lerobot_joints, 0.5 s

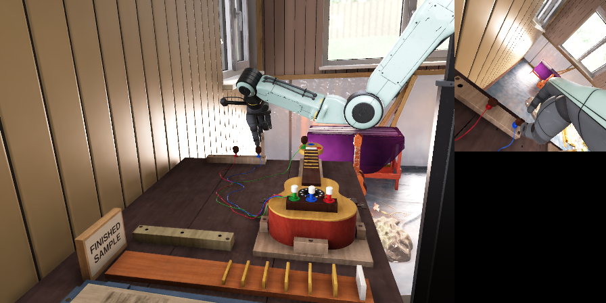R joints 51 26 85 -43 -105 69, 328 -522 91, -11 0 -99, -70 -71 7, 14, tips 20 33 148, 21 79 150, 8 53 90, -13 48 80. Torso joints 709. Base. Camera 1000 447 397, -47 -84 -28, -87 50 -5
{"j1.pos": 50.7, "j2.pos": 25.8, "j3.pos": 84.8, "j4.pos": -43.1, "j5.pos": -104.8, "j6.pos": 68.6, "grip.pos": 12, "thumb_x.pos": 19.8, "thumb_y.pos": 33.1, "thumb_z.pos": 148.4, "index_x.pos": 20.6, "index_y.pos": 78.9, "index_z.pos": 150.3, "middle_x.pos": 7.8, "middle_y.pos": 52.8, "middle_z.pos": 89.7, "ring_x.pos": -13.4, "ring_y.pos": 48.3, "ring_z.pos": 79.5, "t1.pos": 709.5, "forward.pos": 0.0, "left.pos": 0.0, "turn_left.pos": 0.0}

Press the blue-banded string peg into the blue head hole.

{"j1.pos": 50.7, "j2.pos": 25.2, "j3.pos": 83.4, "j4.pos": -42.7, "j5.pos": -103.0, "j6.pos": 70.4, "grip.pos": 12, "thumb_x.pos": 19.8, "thumb_y.pos": 32.4, "thumb_z.pos": 148.4, "index_x.pos": 20.4, "index_y.pos": 79.5, "index_z.pos": 149.6, "middle_x.pos": 7.9, "middle_y.pos": 53.0, "middle_z.pos": 89.6, "ring_x.pos": -13.4, "ring_y.pos": 48.3, "ring_z.pos": 79.6, "t1.pos": 709.5, "forward.pos": 0.0, "left.pos": 0.0, "turn_left.pos": 0.0}
